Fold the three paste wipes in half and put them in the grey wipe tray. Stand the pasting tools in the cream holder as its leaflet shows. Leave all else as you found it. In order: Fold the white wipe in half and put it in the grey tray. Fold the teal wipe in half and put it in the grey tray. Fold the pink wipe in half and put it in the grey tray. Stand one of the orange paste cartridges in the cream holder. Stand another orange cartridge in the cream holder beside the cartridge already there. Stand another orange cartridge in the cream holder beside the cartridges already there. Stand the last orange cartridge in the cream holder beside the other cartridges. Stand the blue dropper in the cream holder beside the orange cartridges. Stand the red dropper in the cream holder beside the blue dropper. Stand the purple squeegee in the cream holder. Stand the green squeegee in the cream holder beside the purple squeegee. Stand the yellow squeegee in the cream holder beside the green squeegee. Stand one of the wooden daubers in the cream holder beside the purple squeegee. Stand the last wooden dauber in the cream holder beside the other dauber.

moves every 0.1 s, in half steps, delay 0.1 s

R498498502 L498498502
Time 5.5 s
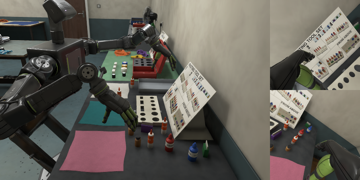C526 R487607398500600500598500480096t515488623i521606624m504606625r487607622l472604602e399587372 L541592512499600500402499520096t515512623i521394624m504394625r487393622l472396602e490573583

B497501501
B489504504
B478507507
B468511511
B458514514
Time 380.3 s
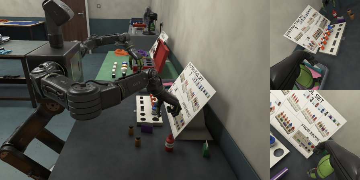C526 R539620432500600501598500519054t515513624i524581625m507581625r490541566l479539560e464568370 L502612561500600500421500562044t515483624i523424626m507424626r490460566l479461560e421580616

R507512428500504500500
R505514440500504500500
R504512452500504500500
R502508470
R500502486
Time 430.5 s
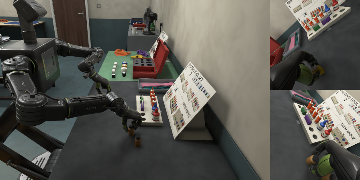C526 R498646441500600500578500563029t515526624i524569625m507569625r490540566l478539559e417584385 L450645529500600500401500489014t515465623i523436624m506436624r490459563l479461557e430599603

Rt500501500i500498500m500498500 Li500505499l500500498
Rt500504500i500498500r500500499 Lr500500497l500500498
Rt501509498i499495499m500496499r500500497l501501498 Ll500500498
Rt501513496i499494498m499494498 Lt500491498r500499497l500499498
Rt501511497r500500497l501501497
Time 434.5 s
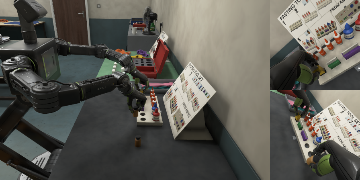C526 R503629458500600500578500563021t515530624i524566625m506566625r490542556l478541551e426577393 L512636525501600500400501500014t515465624i523437625m506437625r490457556l478458551e441589587

hold
L498498502
hold
hold
L498496502
hold
L498496502
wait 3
L500500500500498498500
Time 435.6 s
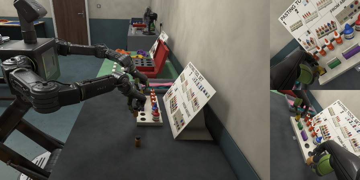C526 R503629458500600500578500563021t515530624i524566625m506566625r490542556l478541551e426577393 L512635525502600500400502500014t515465624i523437625m506437625r490457556l478458551e440589588

L500502498500498496500
L500504500
L498502500
L498504502
L498506502
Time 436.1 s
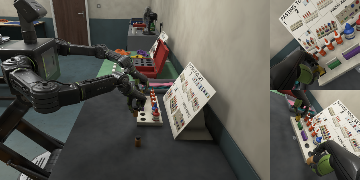C526 R503629458500600500578500563021t515530624i524566625m506566625r490542556l478541551e426577393 L512636525503600500400503499014t515465624i523437625m506437625r490457556l478458551e440590587

L498504502
L498502502
L498502500
L498502502
L498502500
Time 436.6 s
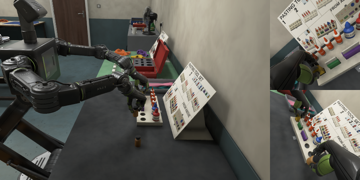C526 R503629458500600500578500563021t515530624i524566625m506566625r490542556l478541551e426577393 L512638525504600500400504499014t515465624i523437625m506437625r490457556l478458551e440591587

L498504502
L496506502
Rt502511497i499492497r500501500 L498506502
L498506500
L498508500
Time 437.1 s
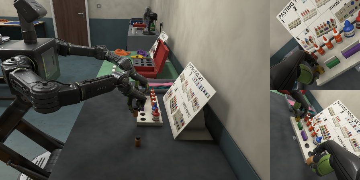C526 R503629458500600500578500563021t515530624i524565625m506566625r490543556l478541551e426577393 L512640525504600500400504499014t515465624i523437625m506437625r490457556l478458551e440592587

L498508502
L498506502
L498506502
L498506502
hold
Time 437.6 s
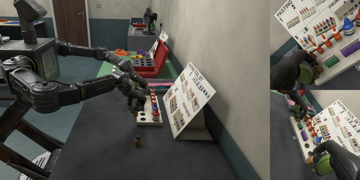C526 R503629458500600500578500563021t515530624i524565625m506566625r490543556l478541551e426577393 L512643525503600500400503499014t515465624i523437625m506437625r490457556l478458551e440593587

L498500500
hold
L498500502
hold
hold
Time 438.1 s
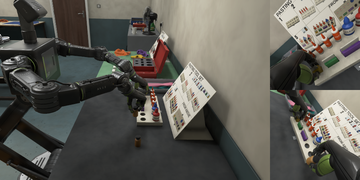C526 R503629458500600500578500563021t515530624i524565625m506566625r490543556l478541551e426577393 L512643525504600500400504499014t515465624i523437625m506437625r490457556l478458551e440594587

Lt501491497i500505499m500504499
Lt500497499i500502499m500501499
Lt500501500i500499500m500499500
Lt500503500i500497500m500497500
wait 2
Lt500505500i500498500m500498500r500502502l500501501
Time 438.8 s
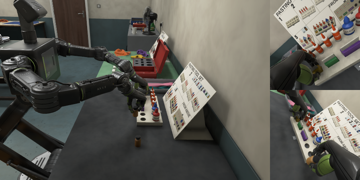C526 R503629458500600500578500563021t515530624i524565625m506566625r490543556l478541551e426577393 L512643525503600500400503499020t515468624i524434625m506434625r490457556l478458551e440594587

Lt500505501r500502506l500501503
Lt500505501r500500505l500501503
Lr500500503l501502506
Rt500512497i499493499 Lr500500502l500501503
Lr500500502l500500503
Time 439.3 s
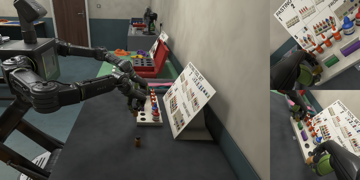C526 R503629458500600500578500563021t515530624i524565625m506566625r490543556l478541551e426577393 L512643525503600500400503499027t515474624i524432625m506432625r490459561l478461556e440594587

Lr500500502l500500502
Lr500500502
Lr500500502
L498494500r500500502l501500501
L496480500e502484502
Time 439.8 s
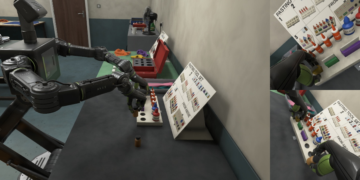C526 R503629458500600500578500563021t514530624i524565625m506566625r490543556l478541551e426577393 L512643525503600500400503499027t515474625i524432625m506432625r490459565l478461559e440594587

L496462502t500501500i500499500m500499500r500501501
L496446502
R498498504500504500500 L490440504500504500500t500502500i500498500m500498500
R500496508500518500500 L474440512500512502500
R502494514500530500500 L456446520500522504500t500502500i500498500
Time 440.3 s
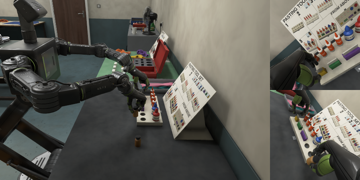C526 R503629458500600500581500558021t514530624i524565625m506566625r490543556l478541551e426576393 L510630526503600500400503503031t515476625i524430625m506430625r490460566l479461559e440587590

R502494518500536500500 L448460527498526502500m500499500
R504494518498536500500 L450478529498526502500
R506494516498536500500t502512497i498493498 L452488528500526502500
R506496514500536500500 L454490528500528500500e468492548
R504496514500536500500 L454492528500528500500
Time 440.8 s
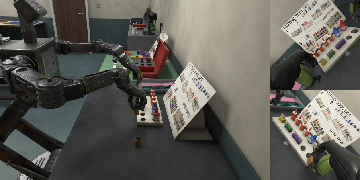C526 R505627462500600500596500528021t514530624i523565625m506566625r490543556l478541551e430575397 L497624533502600499404502528033t515477625i524429625m506429625r490460566l479461559e431585605

R504496516498536500500 L454492530500528502500m500499500
R506496516498538500500e524490532 L456492532500530502500
R506496516500538500500e524488534 L456496532500530500500
R506494514500534500500 L460496530500528500500
R506496512498530500500 L466498528500526500500
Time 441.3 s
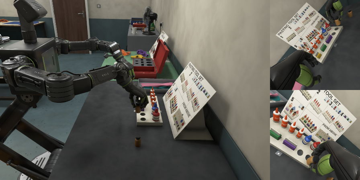C526 R507627467500600500600500495021t514530624i523565625m506566625r490543556l478541551e436573404 L486623541502600499415502552033t515477625i524429625m506428625r490460566l479461559e421584617

R504496510498526500500 L474496524498522500500
R502498508500520500500 L478498518500516502500
R500498504500510500500 L488498510500508502500
hold
R498498498 L498498498500500500500
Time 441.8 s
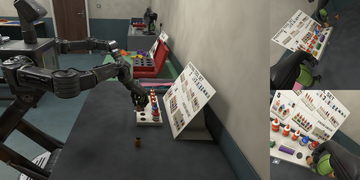C526 R508627468500600500598500480021t514530624i523565625m506566625r490543556l478541551e438573409 L482623545501600498422502563033t515477625i524429625m506428625r490460566l479461559e416584621

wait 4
L498498498
hold
hold
hold
R502498506500510500500
R506500516500522500500
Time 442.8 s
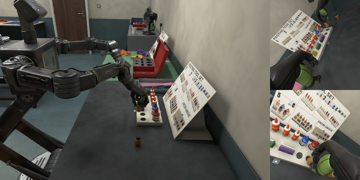C526 R508627468500600500598500480021t514530624i523565625m506566625r490543556l478541551e439573410 L482623545501600498422502562033t515477625i524429625m506428625r490460566l479461559e416584621

R510504524500530500500
R512506526500536500500
R512508524500534500500
R512512520500528500500
R510520516500524500500m501496499 L496498498
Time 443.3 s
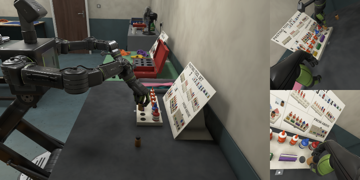C526 R511628474500600501589500455021t514530624i523565625m506566625r490543556l478541551e444574421 L482623545501600498422502562033t515477625i524429625m506428625r490460566l479461559e416584621

R510526512502518498500
R506528508502512498500
R504524502504506498500
R500512500
hold
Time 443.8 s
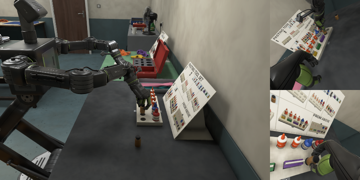C526 R514636478501600503582501443022t514530624i523565625m507566625r490543556l478541551e446578428 L481623545501600498422502562033t515477625i524429625m506428625r490460566l479461559e416584621

R498498498500500500500
hold
hold
R500500498502500502500e502492504
R502500496502500504500e502492506
R500498496e500500502
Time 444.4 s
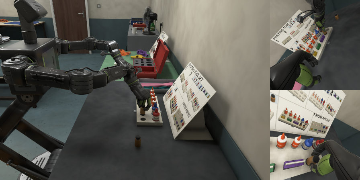C526 R514636477500600503582502443022t514530624i523565625m507566625r490543556l478541551e446578428 L481623545501600498422502562033t515477625i524429625m506428625r490460566l479461559e416584621

R498500498
R498504498
R498506498
R498504498
R498504498
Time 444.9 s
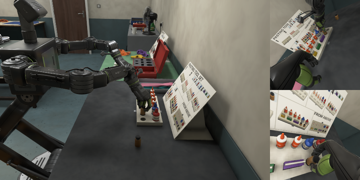C526 R514637477499600504582503443022t514530624i523565625m507566625r490543556l478541551e446578428 L481623545501600498422502562033t515477625i524429625m506428625r490460566l479461559e416584621

hold
R498502498
R498502498
R498504498
R498506498
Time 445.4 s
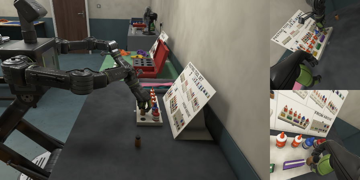C526 R514638477499600504582503443022t514530624i523565625m507566625r490543556l478541551e446579428 L481623545501600498422502562033t515477625i524429625m506428625r490460566l479461559e416584621

R498506498
R498506498
R498506500
R498506500t503512497m499495499
R498506498
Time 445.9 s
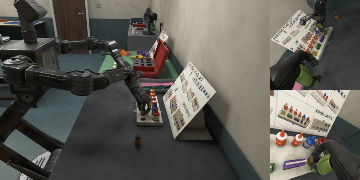C526 R514641477499600504582503443022t514530624i523565625m507566625r490543556l478541551e446581429 L481623545501600498422502562033t515477625i524429625m506428625r490460566l479461559e416584621

R498508498
R498508498
R498504498
R498502498
hold
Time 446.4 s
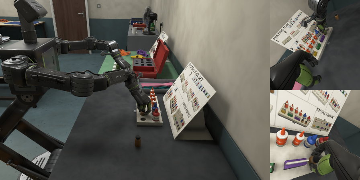C526 R514643477499600504582503443021t516529624i523565625m506565625r490543556l478541551e446582429 L481623545501600498422502562033t515477625i524429625m506428625r490460566l479461559e416584621

hold
R498498498
hold
Rt500512497i500493498
hold
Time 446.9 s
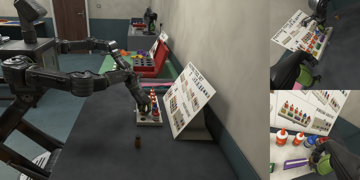C526 R514643477499600504582503443021t516529624i523565625m506565625r490543556l478541551e446581429 L481623545501600498422502562033t515477625i524429625m506428625r490460566l479461559e416584621

hold
hold
Rt500507498i499496499m500498499
Rt500501500i500499500m500499500
Rt500498500i500502500m500502500
hold
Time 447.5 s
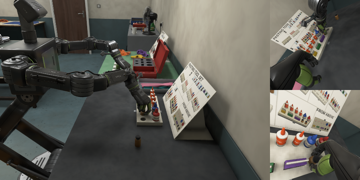C526 R514643477499600504582503443023t515528624i524565625m506566625r490543556l478541551e446581429 L481623545501600498422502562033t515477625i524429625m506428625r490460566l479461559e416584621

hold
R496498498t500498500i500503500m500502500
Rm500502500
Rt500498500r500499502l500499501
Rt500496500i500503500m500503500r500497503l501499503
Rr500496505l501498506
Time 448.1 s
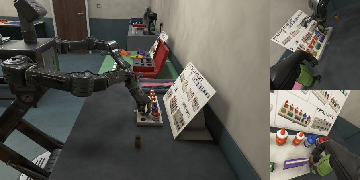C526 R514643477499600504582503443029t515526624i524569625m506569625r490543556l478541551e446582428 L481623545501600498422502562033t515477625i524429625m506428625r490460566l479461559e416584621

R498498500r500499506
Rr500500505
Rr500500502l500500502
Rr500500502
Rr500500502l500500502
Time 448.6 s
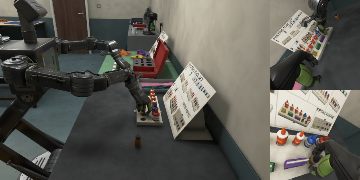C526 R514643477499600504582503443035t515522624i524572625m506572625r490540564l478539558e446582429 L481623545501600498422502562033t515477625i524429625m506428625r490460566l479461559e416584621

hold
hold
Rl501500501
hold
R498498496
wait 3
R498478498
R496458496t500498500i500501500m500501500
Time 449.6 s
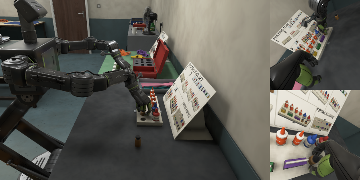C526 R514643477499600504582503443035t515522624i524572625m506572625r490540566l479539560e446582428 L481623545501600498422502562033t515477625i524429625m506428625r490460566l479461559e416584621

R492442488498500500500
R488438476494500500500i500502500m500502500
R486454458
R483472444498498500500t501498500i500502500m500502500
R483486432498496500500e475488440
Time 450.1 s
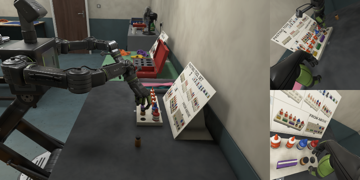C526 R512630472499600501582501442039t514520624i524574625m506574625r490540566l479539560e445576423 L481623545501600498422502562033t515477625i524429625m506428625r490460566l479461559e416584621

R485490424500494500500t500498500i500502500m500502500e471490436
R487494418500492500500e465496432
R487494414500492500500t500499500e459498430
R487496414500490500500t500499500e457500434
R487496416500490500500e455500440 Le502500498
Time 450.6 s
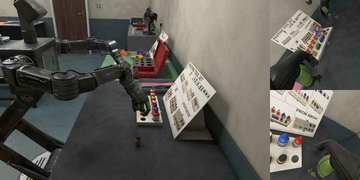C526 R509628452499600500585501447043t515518624i524576625m506576625r490540566l479539560e436574406 L481623545501600498422502562033t515477625i524429625m506428625r490460566l479461559e416584621

R487500418500492502500e455498446
R487502424502492502500
R489510432502492500500
R491518440500494498500
R492522452500494500500
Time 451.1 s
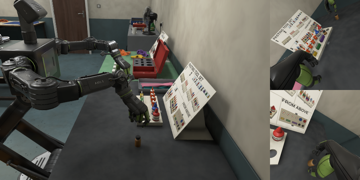C526 R506629430498600500589502455044t515518624i524576625m506576625r490540566l479539560e425574391 L481623545501600498422502562033t515477625i524429625m506428625r490460566l479461559e416584621

R494518466500496500500
R496510482
hold
hold
hold
hold
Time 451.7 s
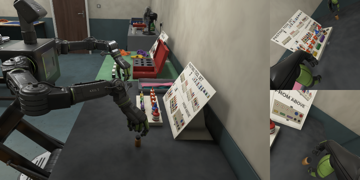C526 R505633422498600500590501457044t515518624i524576625m506576625r490540566l479539560e420576387 L481623545501600498422502562033t515477625i524429625m506428625r490460566l479461559e416584621

hold
R498496502
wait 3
R502510500500498498500
R504524500
R502540500500500498500
R500548500
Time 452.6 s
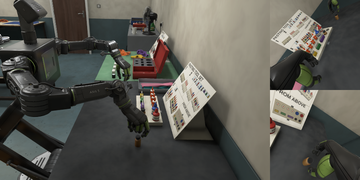C526 R506637423499600500591501458044t515518624i524576625m506576625r490540566l479539560e421578388 L481623545501600498422502562033t515477625i524429625m506428625r490460566l479461559e416584621

R498542500
R498528500e504504504
R498512500
hold
hold
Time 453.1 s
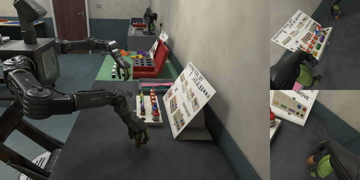C526 R506645422500600500591500458044t515518624i524576625m506576625r490540566l479539560e421580388 L481623545501600498422502562033t515477625i524429625m506428625r490460566l479461559e416584621

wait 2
R498498502t500505500i499497500m500497500l500500499
Ri500495500m500495500l499500500
Ri500495500m500495500l500500501
Rt500503500i500498500m500498500l501500500
Rt501509498i499496499m500496498r500500498l501500498
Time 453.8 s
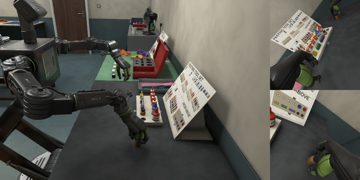C526 R506645423500600500591500458034t515522624i524571625m506571625r490540566l479539560e421580388 L481623545501600498422502562033t515477625i524429625m506428625r490460566l479461559e416584621

Rt500501500i500498500m500498500r499500500l500500499
Rt500504499i500496499m500496499r500500499l500500499
Rt500498501i500501501m500501501r500500501l500500501
Rt500505500i500498500m500498500r500501500l501500500
Rt500499500i500501500m500500501r500500501l500500501
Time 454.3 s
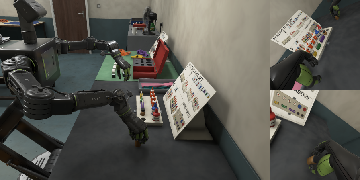C526 R506645423500600500591500458026t515527623i524568625m506568625r490540565l479539559e421580388 L481623545501600498422502562033t515477625i524429625m506428625r490460566l479461559e416584621

Rt500505499i500496499m500496499r500500499l500500499
Rt499500500i500499500m500499500r500500501l500500501
Rt500505499i500497500m500497499r500500499l500500499
Rt501511497i499495499m500496498r500500497l500500497
Rt501513497i499494499m500494498l501500497
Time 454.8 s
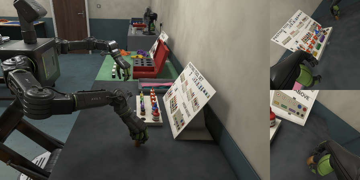C526 R506645423500600500591500458024t515528624i524567625m506567625r490540565l479539559e421580388 L481623545501600498422502562033t515477625i524429625m506428625r490460566l479461559e416584621

Rr500500497l501501497
Rr500500497l501501498
Ri499493498m500494498l500501498
Rr500500497l500500498
hold
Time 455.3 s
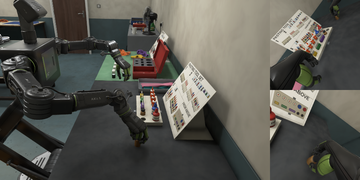C526 R506645423500600500591500458021t515530624i523566625m506567625r490540560l479540554e421580388 L481623545501600498422502562033t515477625i524429625m506428625r490460566l479461559e416584621

Rr500501498l500501498
hold
hold
R498480500r499501499l500501499
R498462500
R498452502
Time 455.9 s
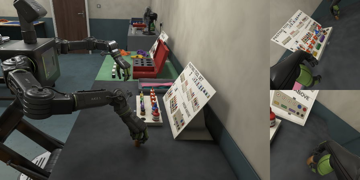C526 R506643423500600500591500458021t515530624i523566625m506566625r490541557l478542552e421579388 L481623545501600498422502562033t515477625i524429625m506428625r490460566l479461559e416584621

R498450508r500501499
R502454526500508500500
R504460546498516500500
R509470562498522500500
R511478572500524500500
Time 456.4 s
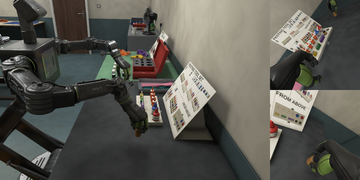C526 R507632429500600500587500451021t515530624i523566625m506566625r490542556l478542551e427576393 L481623545501600498422502562033t515477625i524429625m506428625r490460566l479461559e416584621

R511486572500522500500e551488559
R511494566500520500500
R513498564500520500500
R513502566502518500500
R513502564502514500500
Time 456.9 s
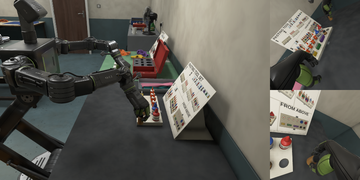C526 R510630446500600500576500436021t515530624i523566625m506566625r490542556l478542551e437575406 L481623545501600498422502562033t515477625i524429625m506428625r490460566l479461559e416584621

R511504560500510500500
R509510554500506500500
R508514546
R506518534
R502518524
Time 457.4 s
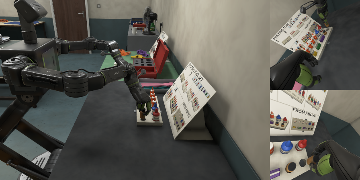C526 R514633463500600501571501429021t515530624i523566625m506566625r490542556l478542551e444578422 L481623545501600498422502562033t515477625i524429625m506428625r490460566l479461559e416584621

R500510510
R498502502
hold
R498498498
hold
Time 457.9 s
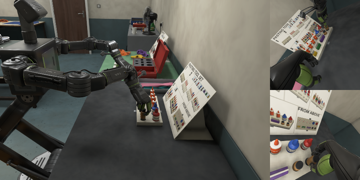C526 R514635465500600501571501429021t515530624i523566625m506566625r490542556l478542551e445579423 L481623545501600498422502562033t515477625i524429625m506428625r490460566l479461559e416584621

R500502500
R500506500
R500508498
R498506498e500498502
R498504498
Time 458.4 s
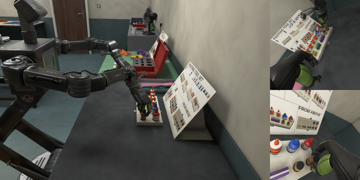C526 R514637465500600501571501430021t515530624i523566625m506566625r490542556l478542551e445580424 L481623545501600498422502562033t515477625i524429625m506428625r490460566l479461559e416584621

R498502498
R498504498
R498502498
R498502498
R498502498
